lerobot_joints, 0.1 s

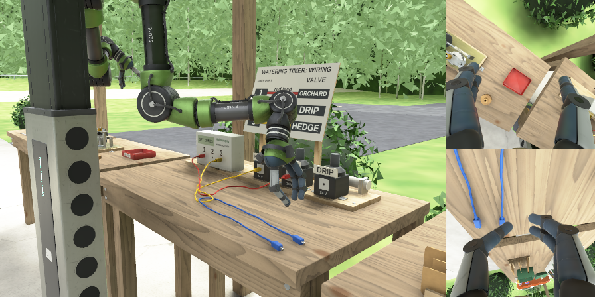R joints 54 -6 100 -34 -103 -50, 244 -558 91, 13 -29 -95, 99 -3 14, 26, tips 0 -22 146, 12 21 147, -12 21 147. L joints 58 36 86 61 -114 80, 512 656 386, 46 9 -88, 43 -90 12, 126, tips 0 75 145, 12 -74 147, -12 -74 147. Torso joints 809. Base. Camera -496 -1077 373, 68 71 -17, 72 -69 -1
{"right_j1.pos": 53.6, "right_j2.pos": -6.0, "right_j3.pos": 100.4, "right_j4.pos": -34.4, "right_j5.pos": -102.7, "right_j6.pos": -49.8, "right_grip.pos": 21, "right_thumb_x.pos": 0.0, "right_thumb_y.pos": -22.2, "right_thumb_z.pos": 145.7, "right_index_x.pos": 11.5, "right_index_y.pos": 21.1, "right_index_z.pos": 146.7, "right_middle_x.pos": -11.5, "right_middle_y.pos": 21.4, "right_middle_z.pos": 146.5, "left_j1.pos": 58.0, "left_j2.pos": 36.4, "left_j3.pos": 86.4, "left_j4.pos": 60.6, "left_j5.pos": -113.9, "left_j6.pos": 80.0, "left_grip.pos": 100, "left_thumb_x.pos": 0.0, "left_thumb_y.pos": 75.2, "left_thumb_z.pos": 145.4, "left_index_x.pos": 11.5, "left_index_y.pos": -74.1, "left_index_z.pos": 146.5, "left_middle_x.pos": -11.5, "left_middle_y.pos": -74.1, "left_middle_z.pos": 146.5, "t1.pos": 809.0, "forward.pos": 0.0, "left.pos": 0.0, "turn_left.pos": 0.0}

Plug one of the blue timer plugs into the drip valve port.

{"right_j1.pos": 61.7, "right_j2.pos": 1.9, "right_j3.pos": 89.4, "right_j4.pos": -32.2, "right_j5.pos": -107.5, "right_j6.pos": -47.5, "right_grip.pos": 21, "right_thumb_x.pos": 0.0, "right_thumb_y.pos": -22.6, "right_thumb_z.pos": 145.1, "right_index_x.pos": 11.5, "right_index_y.pos": 21.5, "right_index_z.pos": 146.4, "right_middle_x.pos": -11.5, "right_middle_y.pos": 22.0, "right_middle_z.pos": 146.5, "left_j1.pos": 58.1, "left_j2.pos": 36.4, "left_j3.pos": 86.4, "left_j4.pos": 60.6, "left_j5.pos": -113.9, "left_j6.pos": 79.9, "left_grip.pos": 100, "left_thumb_x.pos": 0.0, "left_thumb_y.pos": 75.2, "left_thumb_z.pos": 145.4, "left_index_x.pos": 11.5, "left_index_y.pos": -74.1, "left_index_z.pos": 146.5, "left_middle_x.pos": -11.5, "left_middle_y.pos": -74.1, "left_middle_z.pos": 146.5, "t1.pos": 809.0, "forward.pos": 0.2, "left.pos": -0.1, "turn_left.pos": 0.0}
